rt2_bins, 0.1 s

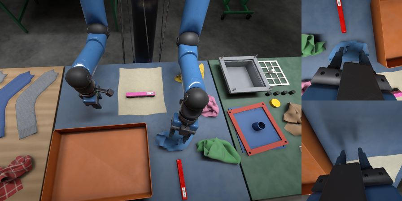R 490 -213 72, 0 0 -100, -100 -8 0, 40. L 659 160 105, 44 -9 -89, -24 -97 -1, 51. Base. Camera 738 10 704, -39 5 -92, 0 100 6

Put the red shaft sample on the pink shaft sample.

0 128 128 128 128 128 128 147 142 132 126 127 124 141 117 128 128 128
